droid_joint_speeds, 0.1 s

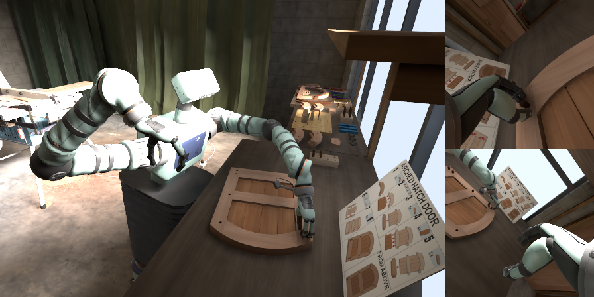R joints 127 115 -61 106 154 -117 52, 401 -386 346, 0 0 -100, 96 29 0, 59, tips 12 3 104, 18 75 105, 3 75 105. L joints 111 24 -86 55 109 -54 25, 679 -84 47, 1 -1 -100, -70 71 -1, 22, tips 12 -22 104, 20 -57 105, 5 -56 105. Torso joints 129. Base. Camera 805 -761 641, -49 76 -43, 83 55 1

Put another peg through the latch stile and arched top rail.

[0.00, 0.00, 0.00, 0.00, 0.00, 0.00, 0.01, 0.28, 0.000, 0.000, 0.000, 0.000, 0.000, 0.000, 0.000, 0.000, 0.000, 0.18, 0.29, -0.05, 0.39, -0.10, -0.05, 0.44, 0.68, 0.000, 0.000, 0.000, 0.000, 0.000, 0.000, 0.000, 0.000, 0.000, 0.000, 0.000, 0.000, 0.00]
